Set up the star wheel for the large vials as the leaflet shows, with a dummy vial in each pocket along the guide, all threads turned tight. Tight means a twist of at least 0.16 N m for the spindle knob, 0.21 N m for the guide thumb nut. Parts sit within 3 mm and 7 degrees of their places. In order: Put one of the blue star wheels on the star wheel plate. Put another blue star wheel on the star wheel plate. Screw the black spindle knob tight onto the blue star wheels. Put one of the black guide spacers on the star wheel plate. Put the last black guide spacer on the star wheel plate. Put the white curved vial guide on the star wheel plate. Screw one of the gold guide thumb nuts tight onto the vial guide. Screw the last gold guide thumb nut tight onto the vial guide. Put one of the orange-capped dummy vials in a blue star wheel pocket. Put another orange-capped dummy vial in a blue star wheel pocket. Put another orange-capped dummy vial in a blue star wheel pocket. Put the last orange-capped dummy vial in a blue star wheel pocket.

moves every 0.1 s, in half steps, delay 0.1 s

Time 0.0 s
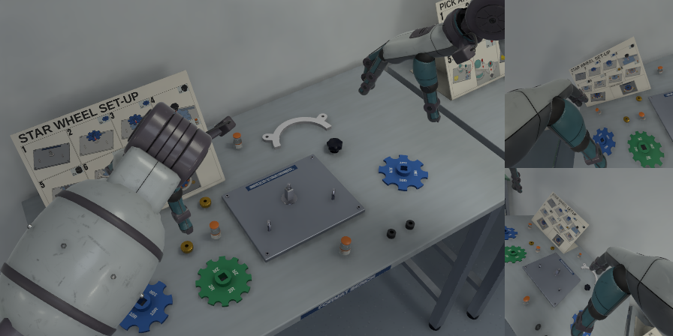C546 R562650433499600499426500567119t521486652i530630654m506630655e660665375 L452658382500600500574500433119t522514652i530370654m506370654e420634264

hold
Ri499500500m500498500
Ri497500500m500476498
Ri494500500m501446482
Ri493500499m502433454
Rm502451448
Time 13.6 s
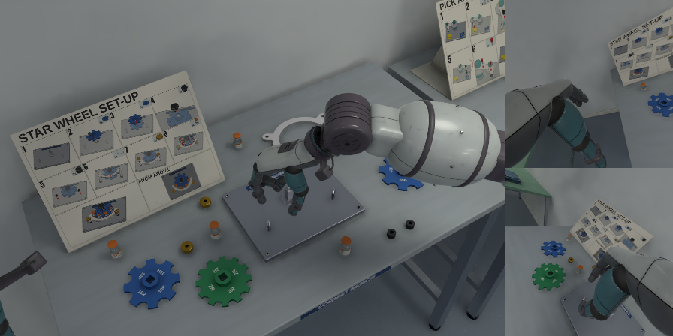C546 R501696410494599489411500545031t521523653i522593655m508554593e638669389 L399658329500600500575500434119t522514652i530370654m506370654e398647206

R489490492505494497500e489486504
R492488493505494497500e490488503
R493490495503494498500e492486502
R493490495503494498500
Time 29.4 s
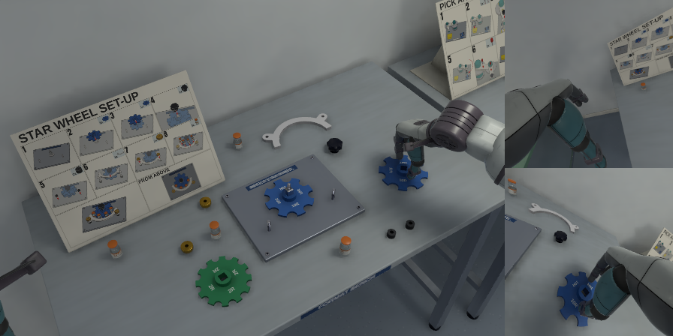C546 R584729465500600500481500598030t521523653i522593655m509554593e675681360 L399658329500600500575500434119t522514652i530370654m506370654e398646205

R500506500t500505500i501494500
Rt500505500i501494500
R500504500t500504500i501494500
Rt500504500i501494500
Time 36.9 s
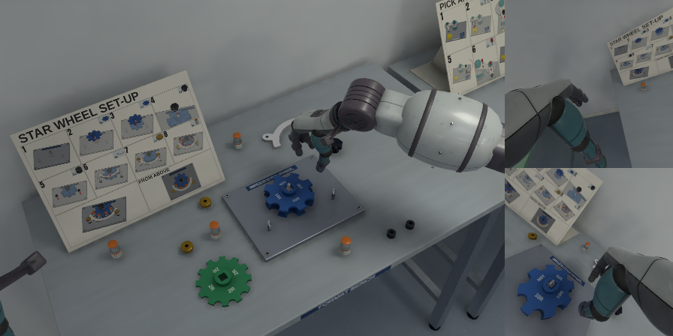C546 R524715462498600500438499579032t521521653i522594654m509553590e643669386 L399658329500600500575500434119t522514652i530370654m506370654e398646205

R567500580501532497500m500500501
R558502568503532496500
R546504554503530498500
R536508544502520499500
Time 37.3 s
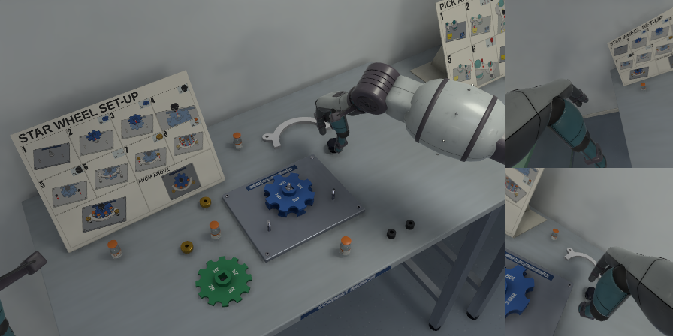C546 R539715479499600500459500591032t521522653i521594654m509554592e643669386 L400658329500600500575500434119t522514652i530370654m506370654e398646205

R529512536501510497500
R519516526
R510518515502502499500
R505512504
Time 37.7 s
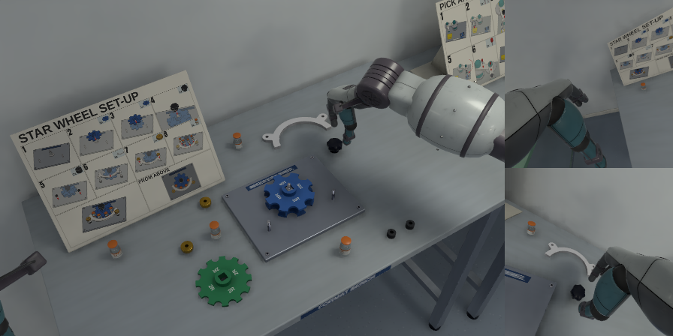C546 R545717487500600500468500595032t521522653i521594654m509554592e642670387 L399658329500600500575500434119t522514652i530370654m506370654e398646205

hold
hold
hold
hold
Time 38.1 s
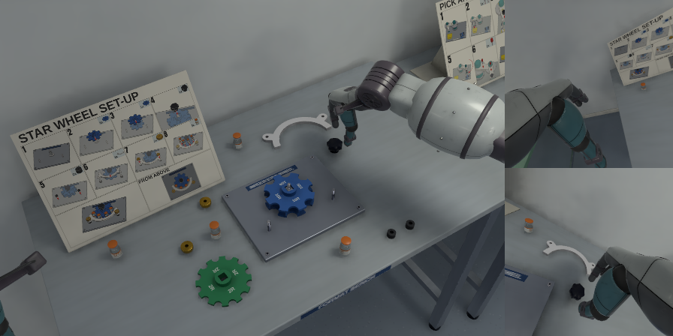C546 R546719487500600500469500595032t521522653i521594654m509554592e642670387 L399658329500600500575500434119t522514652i530370654m506370654e398646205

R493514504
R485528506
R483540507
R489542504
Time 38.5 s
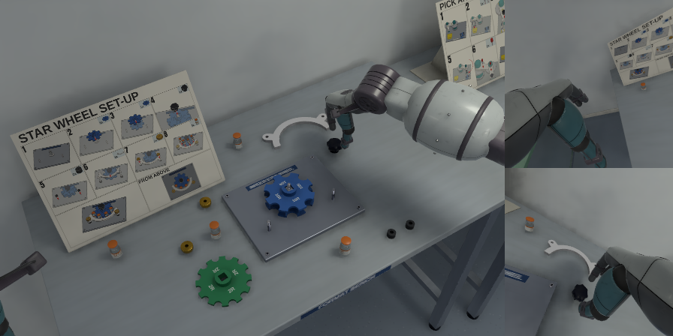C546 R544723488500600500468500595032t521522653i521594654m509554592e641670387 L400658329500600500575500434119t522514652i530370654m506370654e398646205

R495534503
R500524500t500502500
R500512500t500505500i500496500
R500506500
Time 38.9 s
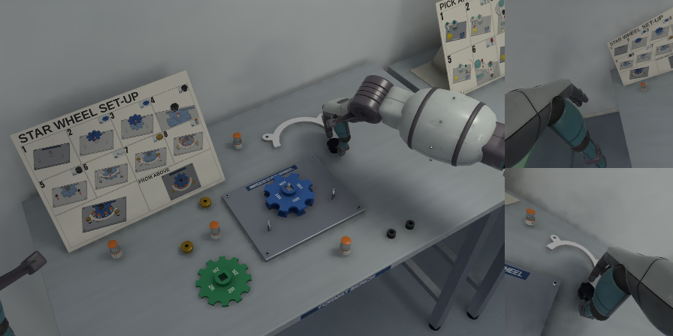C546 R543730489500600500469500595031t521523653i521594654m509554592e639672388 L400658329500600500575500434119t522514652i530370654m506370654e398646205

R500504500t500504500
R500504500t500504500i500497501
Ri500497501
Rt500504500i500496500
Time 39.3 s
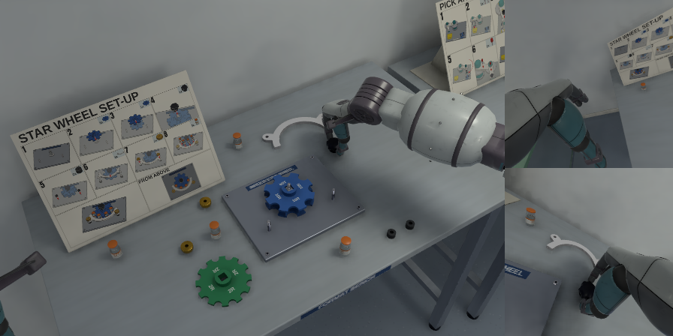C546 R543730489500600500468500595024t521528653i522590655m509554592e639672388 L399658329500600500575500434119t522514652i530370654m506370654e398646205

Rt500504500i501493500
Rt500502499i501495499
Rt500507498i501491498m500500498
Rt501514497i502486497m500499496
Rt502516497i502486497
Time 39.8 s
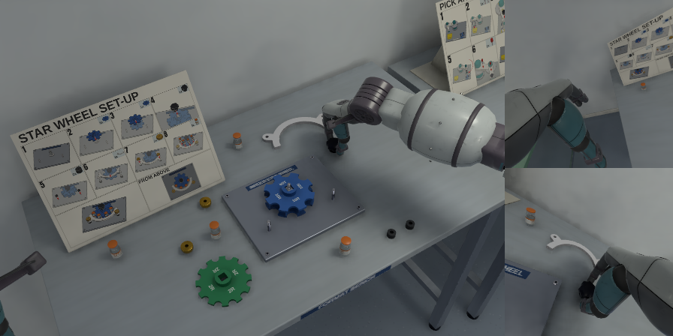C546 R543730489500600500469500595021t521528653i523586655m509554592e639672388 L399658329500600500575500434119t522514652i530370654m506370654e398646205

Ri502486497m500500496
Rt501515497m500500496
Ri502485497m500500496
R500498500m500500496
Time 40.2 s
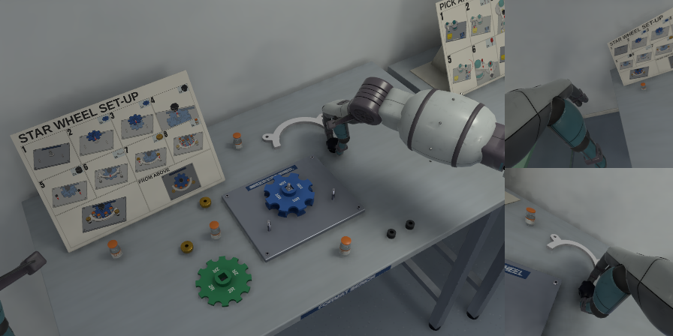C546 R543730489500600500469500595020t522530653i522586655m509554587e639672388 L399658329500600500575500434119t522514652i530370654m506370654e398646205

R498484497e502490499
R495468491m500500496
R482456476500498500500
R472454461500494500500
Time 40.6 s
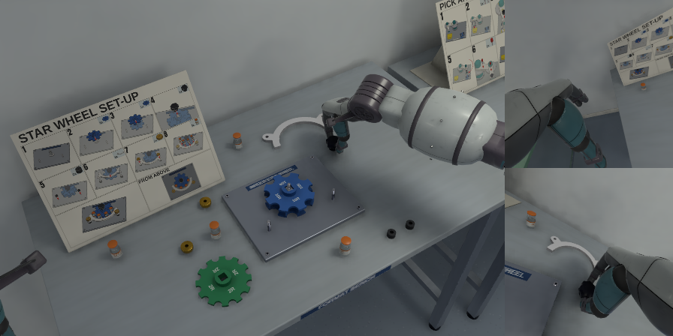C546 R542727488500600501469499595020t522530653i522586655m509554582e640670388 L400658329500600500575500433119t522514652i530370654m506370654e398646205

R467462457500482500500m500501498
R466472455500470500500
R457478444500466500500
R449478432500468500500m500502499
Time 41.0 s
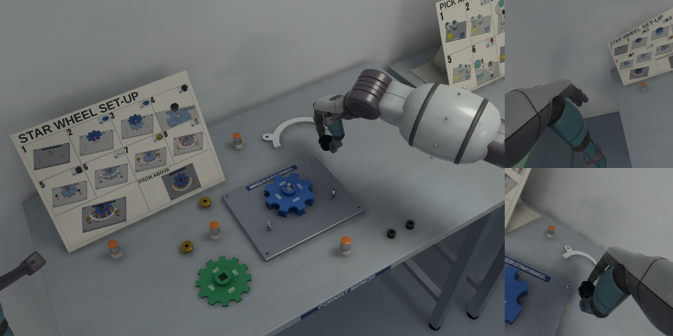C546 R535719479500600501457499590020t522530653i522586655m509554579e641670387 L399658329500600500575500434119t522514652i530370654m506370654e398646205

R443476426497468499500
R441476423497468499500e497490502 Le501500502
R441478423498468501500e494488501
R446476427498468501500e492488502
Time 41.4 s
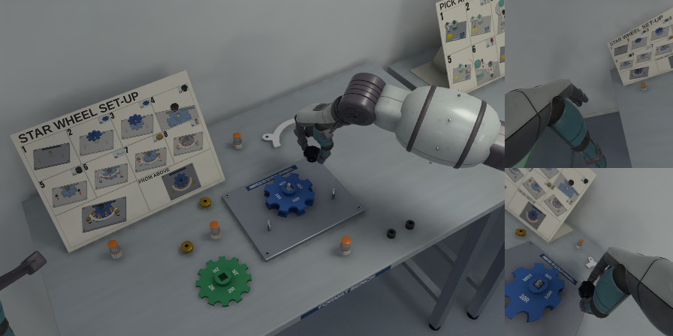C546 R524714463500600501436499577021t522530653i522586655m509556578e641669387 L399658329500600500575500434119t522514652i530370654m506370654e398646205

R455482440498468501500e491494505
R466488455498472501500
R472496463498480501500
R474496469498488501500
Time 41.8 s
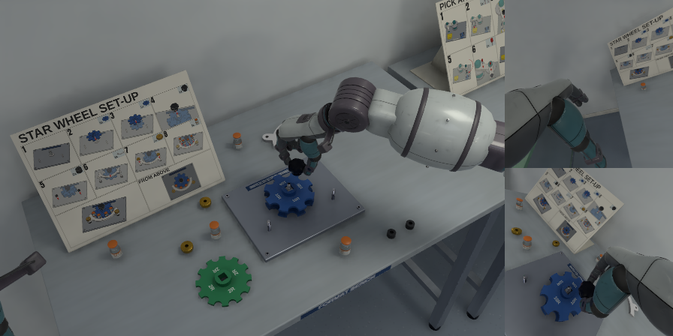C546 R514710450500600501420499561021t522530653i522586655m509556578e640668388 L399658329500600500575500434119t522514652i530370654m506370654e398646205

R480502477
R487508484
R495508491
R499506498
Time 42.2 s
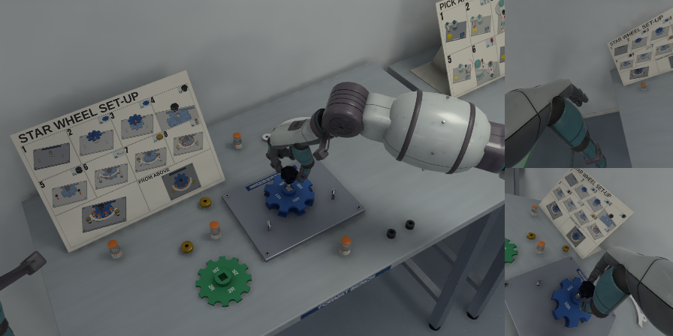C546 R509710444500600501417499556021t522530653i522586655m509556578e638668388 L399658329500600500575500434119t522514652i530370654m506370654e398646205

hold
hold
R500500500
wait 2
R501502502
R501506502
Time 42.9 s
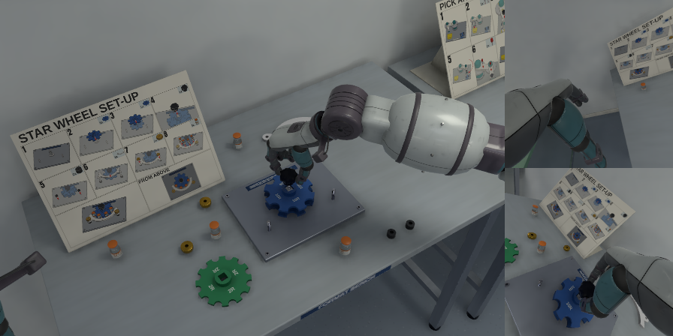C546 R509711444500600501417499556021t522530653i522586655m509556578e638668388 L399658329500600500575500434119t522514652i530370654m506370654e398646205

R501508502502500499500
R500508500
R500508500
R500510500
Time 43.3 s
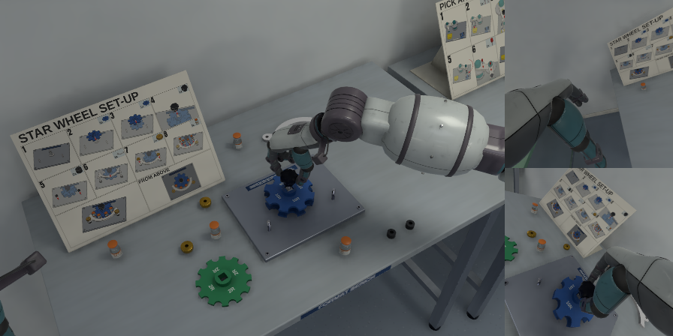C546 R509713444500600501417499556021t522530653i522586655m509556578e638668388 L399658329500600500575500434119t522514652i530370654m506370654e398646205

R500510500
R500510500
R500508500
R500508500
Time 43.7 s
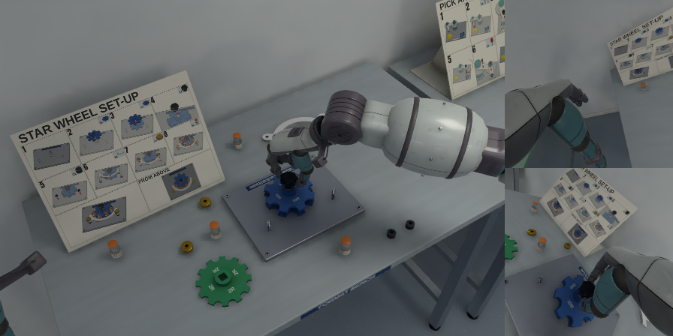C546 R509715444500600501417499556021t522530653i522586655m509556578e639669388 L399658329500600500575500434119t522514652i530370654m506370654e398646205

R500506500
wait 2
R502500499t501508499i501493499
Rt500499500i500499500
R503496496i500501500
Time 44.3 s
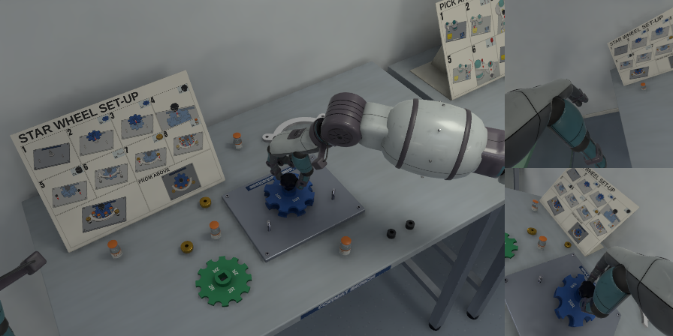C546 R509716444500600501417499556021t521530653i522586655m509556578e639669388 L399658329500600500575500434119t522514652i530370654m506370654e398646205

R506494494t500499500
R508492493498500501500t500499500
R509492495t500498500i500498499
R523492504t500495500i500500499m500500501
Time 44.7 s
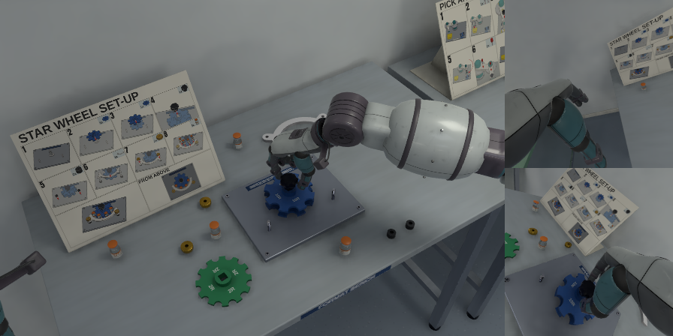C546 R510715443500600501417499556025t521529653i522592655m509556578e640669388 L399658329500600500575500434119t522514652i530370654m506370654e398646205

R541494512t500494500i499501499m500499506
R551496506t500495500i500499499m500499507
R551498493m500500507
R543498474i500495499m500500507
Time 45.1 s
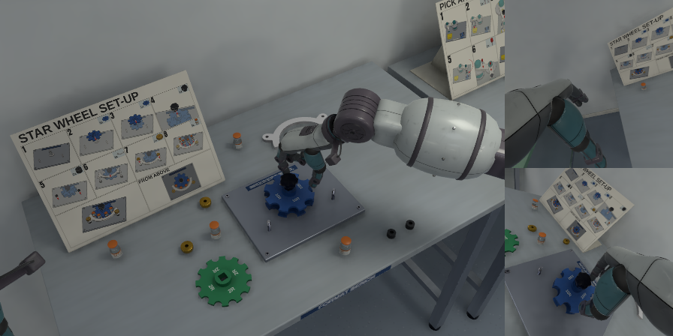C546 R517714445500600501417499556033t521523653i521598655m509555583e645670385 L399658329500600500575500434119t522514652i530370654m506370654e398646205

R532500462m500500506
R513500454i500495499m500499505
R494500453i500496500
R476500461i500498500m499499502
